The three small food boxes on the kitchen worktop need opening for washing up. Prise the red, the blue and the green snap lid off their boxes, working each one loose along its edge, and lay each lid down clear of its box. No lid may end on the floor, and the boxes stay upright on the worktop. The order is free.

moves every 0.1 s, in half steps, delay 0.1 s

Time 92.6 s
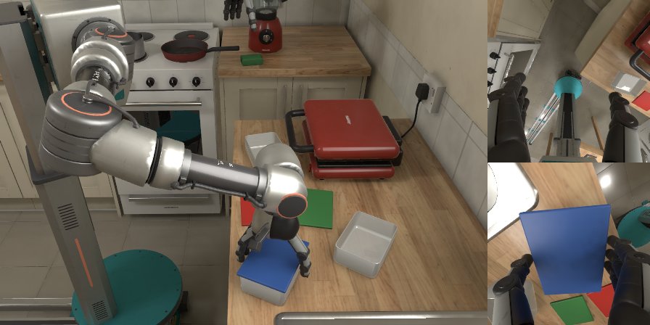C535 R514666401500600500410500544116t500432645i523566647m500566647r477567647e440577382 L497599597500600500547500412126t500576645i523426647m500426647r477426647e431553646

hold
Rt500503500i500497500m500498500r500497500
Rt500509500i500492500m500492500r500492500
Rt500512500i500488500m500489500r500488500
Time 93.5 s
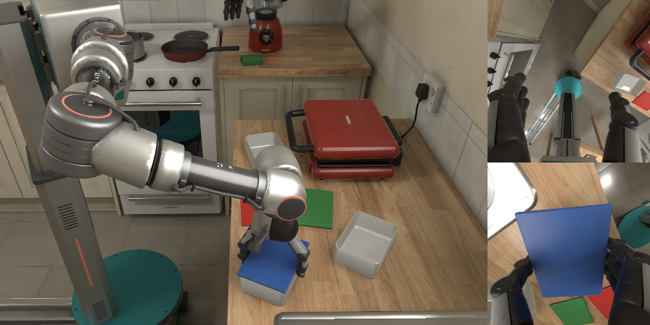C535 R514667401500600500410500544099t500440645i523556646m500556647r477556646e440577382 L497599597500600500547500412126t500576645i523426647m500426647r477426647e431553646

Rt500533500i500483501m500484501r500483501
Rt500533498i500480500m500481500r500480500
Rt500534498i500479500
hold
Rt500534498i500480500
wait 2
Rt500517501i500490501m500491501r500490501
Rt500500501i500500501m500500501r500500501
Rt500499500i500501500m500501500r500501500
Rt500499500i500501500m500501500r500501500
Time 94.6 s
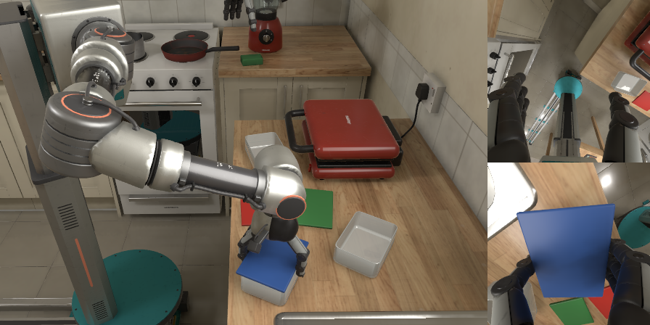C535 R514667402501600500410500544098t500440645i523555647m500556647r477556647e439577382 L497599597500600500547500412126t500576645i523426647m500426647r477426647e431553646

Ri500502500m500502500r500502500
Rt500499500
Ri500502500m500502500r500502500
Ri500501500m500501500r500501500
R500498500
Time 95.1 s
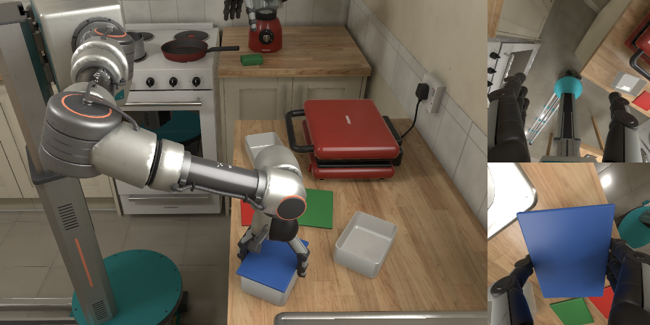C535 R514667402500600500410500544102t500438645i523558647m500558647r477558647e439577382 L497599597500600500547500412126t500576645i523426647m500426647r477426647e431553646

R500494500
R500492500t500496500i500505500m500504500r500505500
Rt500497500
Rt500498500r500503500
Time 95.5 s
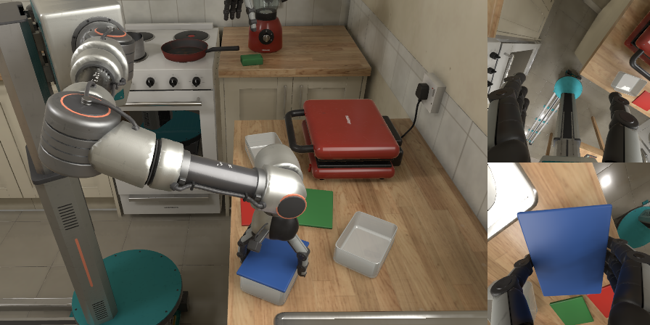C535 R514666402500600500410500544105t500437645i523559647m500559647r477560647e439577382 L497599597500600500547500412126t500576645i523426647m500426647r477426647e431553646

hold
R500496500
R500488500
R500488500t500505500i500496500m500497500r500496500
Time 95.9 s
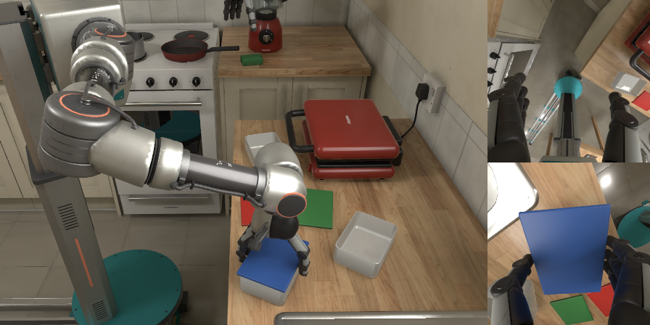C535 R514665402500600500410500544109t500435645i523563647m500562647r477562647e439577382 L497599597500600500547500412126t500576645i523426647m500426647r477426647e431553646

R500494500t500510502i500496501r500496501
Rt500502500i500499500m500500499r500499500
Rt500504501i500498500m500498500r500498500
Rt500515501i500491501m500491501r500491501
Rt500528501i500485502m500486502r500485502
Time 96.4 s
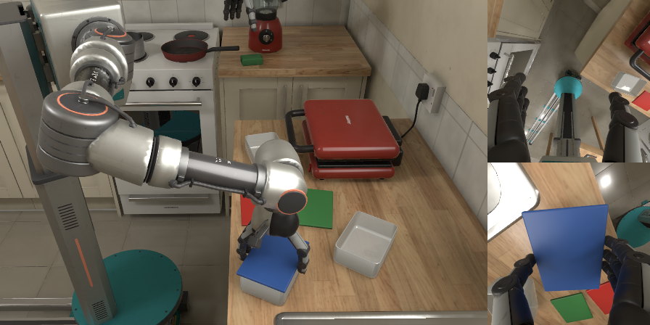C535 R514664401500600500410500544102t500440646i523559647m500559647r477559647e439576382 L497599597500600500547500412126t500576645i523426647m500426647r477426647e431553646

R500498500t500533499i500482501m500483501r500482501
R500492500t500534498i500481501m500482501r500481501
R500484500m500482501
R500476500
R501470502t500532499i500483501m500483501r500482501
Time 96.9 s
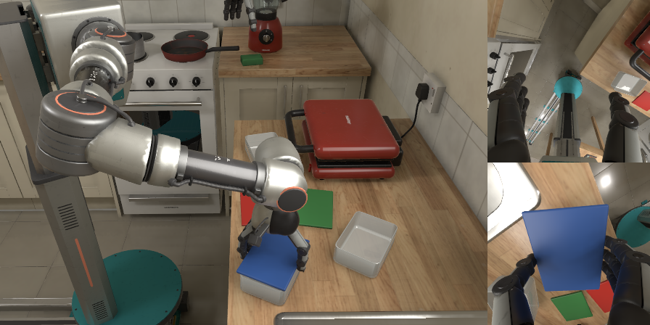C535 R514662401500600500410500544100t500441646i523558647m500558647r477558647e438576382 L497599597500600500547500412126t500576645i523426647m500426647r477426647e431553646

R508466505t500529499i500484501m500485501r500484501
R508476505t500527500i500485501m500486501r500485501
R504490502t500524500i500486501m500487501r500486501
Rt500523500i500487501m500488501r500487501
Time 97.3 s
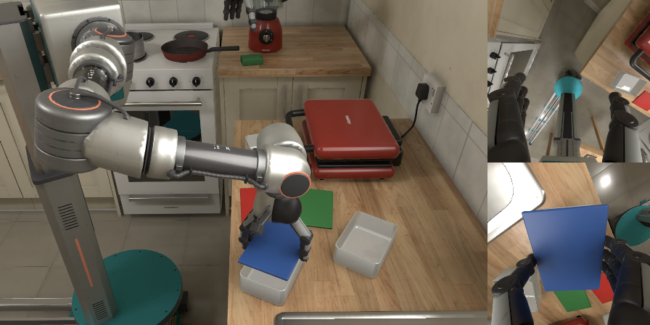C535 R515655402500600500410500544100t500441645i523558647m500558647r477558647e437575382 L497599597500600500547500412126t500576645i523426647m500426647r477426647e431553646

Rt500522501i500488501m500489501r500488501
R500500500t500522501
R500490500t500521501i500489501m500490501r500489501e497506499
R500476500
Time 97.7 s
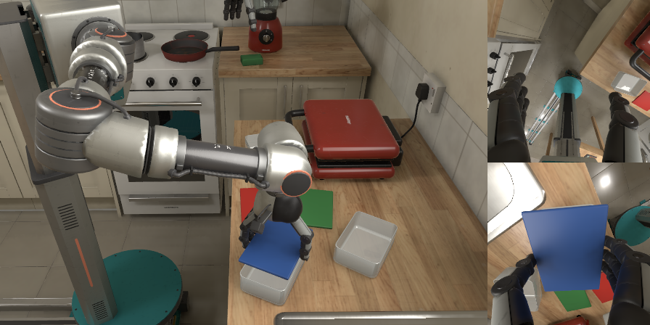C535 R515655402500600500410500544100t500440645i523558647m500558647r477558647e438575382 L497599597500600500547500412126t500576645i523426647m500426647r477426647e431553646

R503458501
R504444502
R516438511
R538440524498502501500
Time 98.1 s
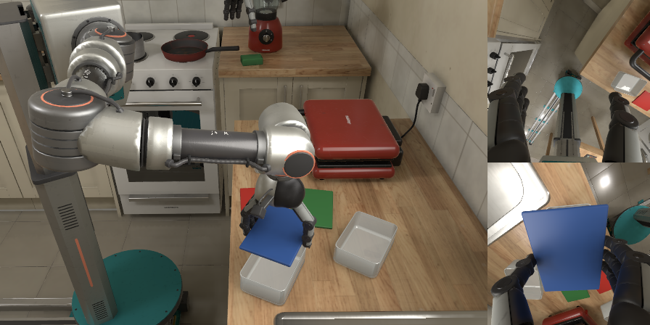C535 R516645403501600500410500544100t500440645i523558647m500558647r477558647e436574381 L497599597500600500547500412126t500576645i523426647m500426647r477426647e431553646

R559456537e562512509
R575480546500502500500e579522515
R582494551500502500500
R583500553
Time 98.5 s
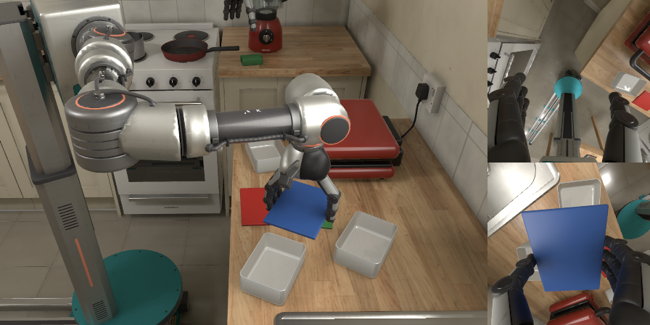C535 R530637411500600500411500546100t500440645i523558647m500558647r477558647e448576384 L497599597500600500547500412126t500576645i523426647m500426647r477426647e431553646

R581500554500502500500
R581498554
R582500551499502498500
R582500551
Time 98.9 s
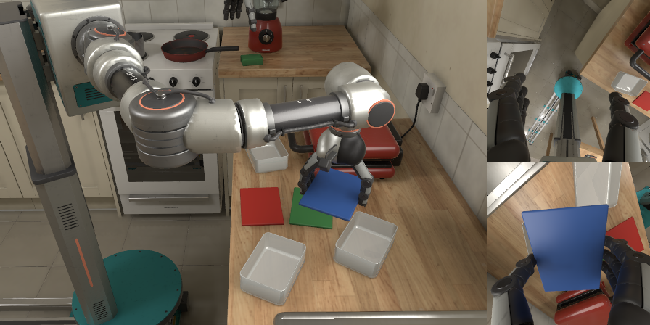C535 R548636423499600501412499547100t500440645i523558647m500558647r477558647e469580392 L497599597500600501547500412126t500576645i523426647m500426647r477426647e431553646

R583500553499502498500
R581500554
R581500554
R582500551499502498500
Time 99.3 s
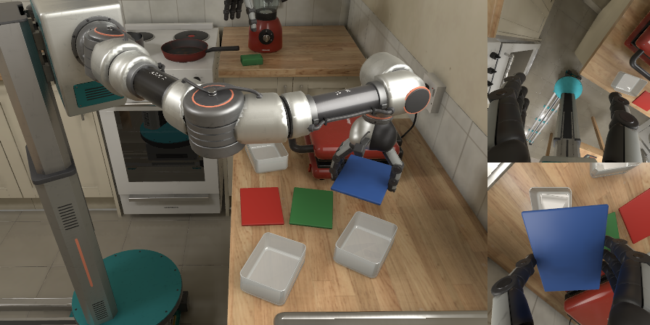C535 R566636435499600501412499548100t500440645i523558647m500558647r477558647e487584404 L497599597500600501547500412126t500576645i523426647m500426647r477426647e431553646

R582500551
R582502551
R577518547498502497500
R564544541
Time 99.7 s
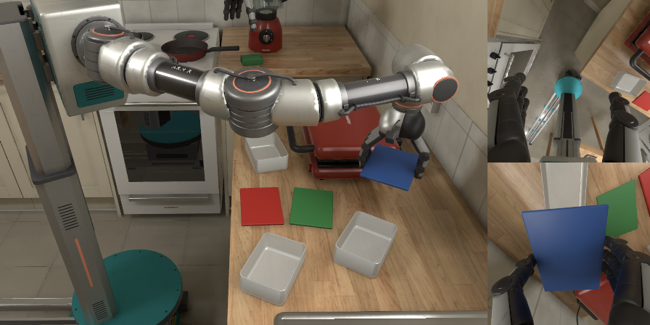C535 R584637447499600501413498549100t500440645i523558647m500558647r477558647e503586424 L497599597500600501547500412126t500576645i523426647m500426647r477426647e431553646

R544566527
R522582510
R509586499
R502582496
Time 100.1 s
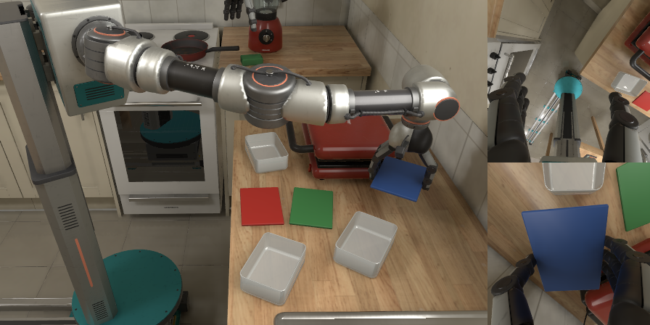C535 R592653452499600500413499550100t500440645i523558647m500558647r477558647e511590439 L497599597500600500547500412126t500576645i523426647m500426647r477426647e431553646

R501572497
R501560497
R500550500
R500540500
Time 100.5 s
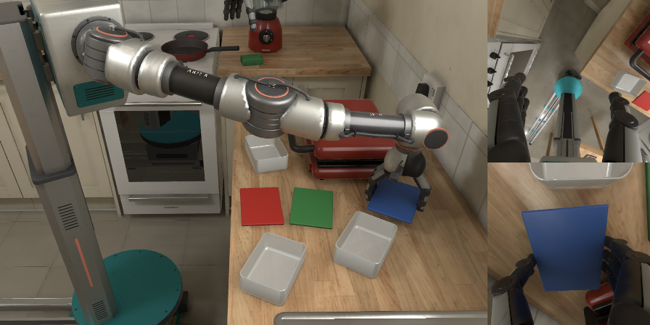C535 R593668452500600500413500550100t500440645i523558647m500558647r477558647e511598442 L497599597500600500547500412126t500576645i523426647m500426647r477426647e431553646

R499530498
R499522498
R500512500
hold
